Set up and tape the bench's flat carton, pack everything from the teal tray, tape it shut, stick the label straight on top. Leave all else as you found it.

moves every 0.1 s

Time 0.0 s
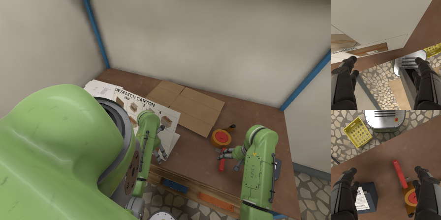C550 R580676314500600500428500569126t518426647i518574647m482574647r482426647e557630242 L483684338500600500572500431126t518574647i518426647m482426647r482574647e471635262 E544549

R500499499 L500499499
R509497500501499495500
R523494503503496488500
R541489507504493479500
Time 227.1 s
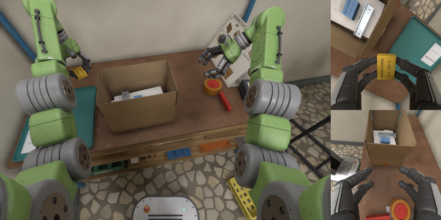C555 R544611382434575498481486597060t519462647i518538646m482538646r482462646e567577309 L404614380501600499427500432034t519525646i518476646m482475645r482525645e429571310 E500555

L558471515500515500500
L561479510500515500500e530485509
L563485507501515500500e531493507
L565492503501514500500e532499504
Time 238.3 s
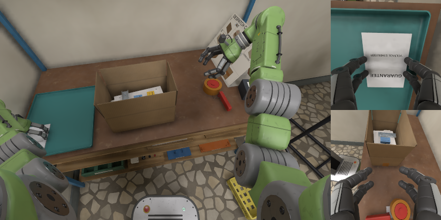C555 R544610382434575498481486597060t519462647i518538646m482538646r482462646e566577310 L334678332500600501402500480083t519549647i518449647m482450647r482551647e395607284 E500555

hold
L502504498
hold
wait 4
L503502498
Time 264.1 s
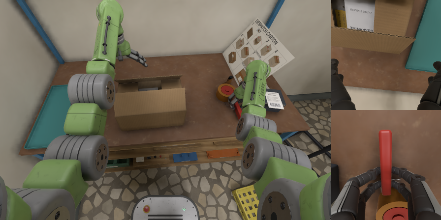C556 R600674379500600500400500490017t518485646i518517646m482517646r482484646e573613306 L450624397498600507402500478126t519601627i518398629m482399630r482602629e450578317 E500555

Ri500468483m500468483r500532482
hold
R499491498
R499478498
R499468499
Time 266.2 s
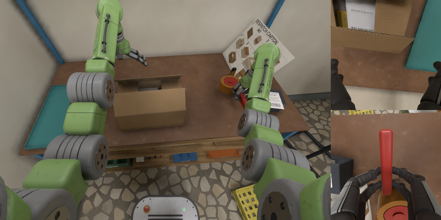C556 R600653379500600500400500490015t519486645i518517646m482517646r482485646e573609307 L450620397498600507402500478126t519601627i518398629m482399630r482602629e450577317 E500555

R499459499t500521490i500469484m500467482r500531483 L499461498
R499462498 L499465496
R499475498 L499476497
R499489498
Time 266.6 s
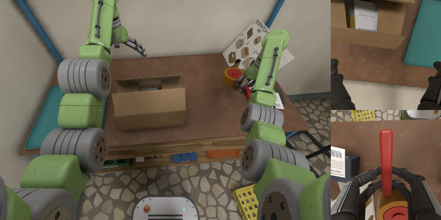C555 R600642379500600500400500490015t519486645i518517646m482517646r482485646e574604310 L450609397498600507402500478126t519601627i518398629m482399630r482602629e450567318 E500555

hold
hold
hold
hold
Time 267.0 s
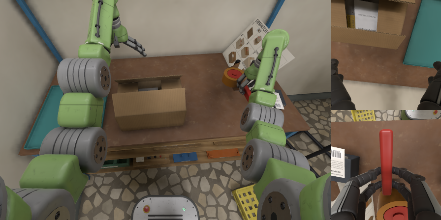C556 R600642379500600500400500490015t519486645i518517646m482517646r482485646e574603309 L450609397498600507402500478126t519601627i518398629m482399630r482602629e450567318 E500555

R498496497 L498499496
L497499496
hold
hold
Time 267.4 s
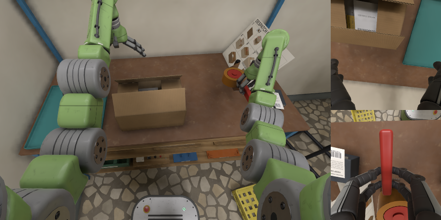C556 R599642379500600500400500490015t519486645i518517646m482517646r482485646e574603310 L449609397498600507402500478126t519601627i518398629m482399630r482602629e450567318 E500555

R499497498
hold
B499502497
B497510487
B495522471
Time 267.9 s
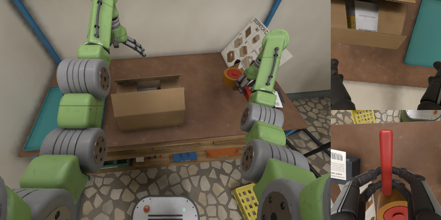C556 R599642378500600500400500490015t519486645i518517646m482517646r482485646e573603310 L449609397498600506402499478126t519601627i518398629m482399630r482602629e449567317 E500555

B492535454
B490545440
B489552432
B489554430
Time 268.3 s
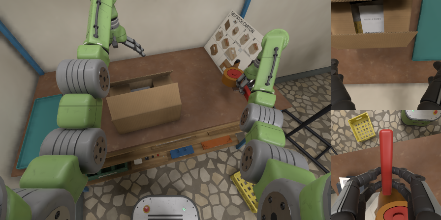C555 R599641379500600500400500490015t519486645i518517646m482517646r482485646e574604313 L449609397498600507402500478126t519601627i518398629m482399630r482602629e450567318 E500555

B489552433
B491545439
B493536451
B495524468
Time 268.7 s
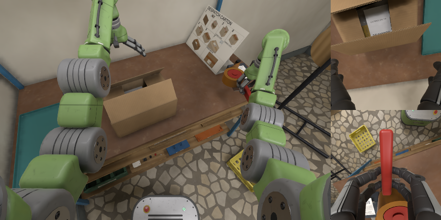C555 R600641379500600500400500490015t519486645i518517646m482517646r482485646e575603311 L450609397498600507402500478126t519601627i518398629m482399630r482602629e451567318 E500555

B497511486
hold
hold
hold
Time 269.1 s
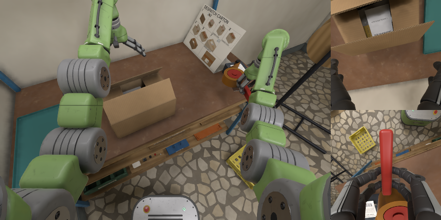C556 R600642379500600500400500490015t519486645i518517646m482517646r482485646e574603310 L449609397498600507402500478126t519601627i518398629m482399630r482602629e450567318 E500555

Rt500520491i500468484m500467481r500530484
hold
hold
hold
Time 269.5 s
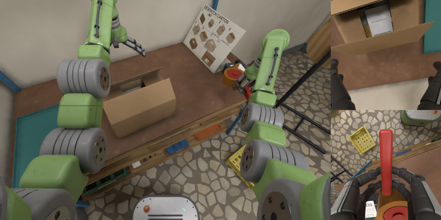C556 R600642379500600500400500490016t519486645i518517646m482517646r482485646e574603310 L449609397498600507402500478126t519601627i518398629m482399630r482602629e450567318 E500555

hold
hold
R495490502504509506500 L497497495500494498500t500499501i500502502m500502502r500498502
R490484506507519511500 L494496493500489495500t500495504i500507506m500507506r500493506e493505499
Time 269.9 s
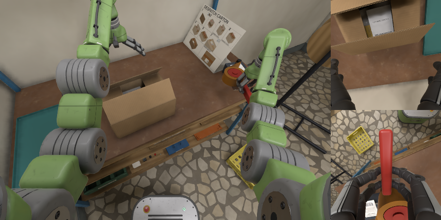C556 R598640380495600502400495498016t519486645i518517646m482517646r482485646e574603309 L449608396499600506404501473126t519601627i518399630m482400630r482601630e449566317 E500555

R487480508509524514500e505495499 L491496492501486494500t500496503i500504503m500503502r500496503e491505498
R486483508508524515500e507497499 L492497491501486494500t500496503i500507505m500507505r500493505e492502497
R487484509507523516500e505500499 L492498491500486494500t500498502i500498498m500498498r500502498e492502496
R489486509506523516500 L493499492500487494500t500496504i500502500m500502500r500498500e492505498
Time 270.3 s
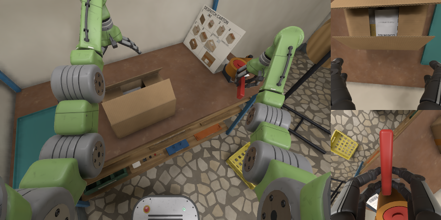C556 R594636384480597514406477527016t519486646i518517646m482517646r482485646e578602308 L447608394506600508410509457126t519596631i518404634m482405634r482596634e446569315 E500555

R489489509505523516500e504503497 L494501491499487494500i500502500m500502500e492505497
R488489508503523517500 L494500491499487494500t500495503i500504501m500504501r500497501
R488491508502522518500 L493500490499487494500t500497502i500504502m500504502r500495502
R488491508502522518500 L493500490499487494500t500495503i500506504m500506504r500494504e493507495
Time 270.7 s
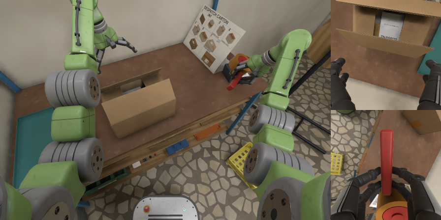C556 R588632389464590526428456553016t519486646i518517646m482516646r482485646e580603306 L444608391512599509421515441126t519591635i518408634m482408635r482593634e443571312 E500555

R488491508501521518500 L494501490499486494500t500500501i500503502m500502502r500498501e493509495
R488491508501521518500 L494501490499486494500t500497503i500504503m500504503r500496503
R489492508500521519500r500532483 L494500490499487494500t500500501
R488494507499520519500 L494502489498487494500t500493504i500511506m500512506r500488507
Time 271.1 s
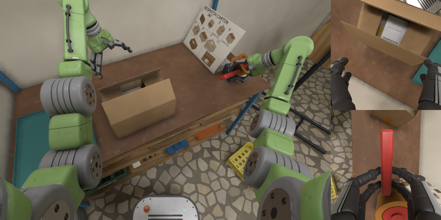C556 R584629393451579538461442571016t519486646i518517646m482516646r482484646e581605304 L442609388518598511435520426126t519589638i518412637m482412638r482588637e441573309 E500555

R488494508497519519500 L495501489498487494500t500497502i500501501m500501501r500499501e494506493
R488495508497519520500 L494501488498487494500t500495503i500503502m500502502r500497502e494509494
R489495508497519520500 L494501489498488494500t500499501m500500501r500499501
R489495508496518520500 L495501489498488494500t500492503i500512505m500512505r500487505
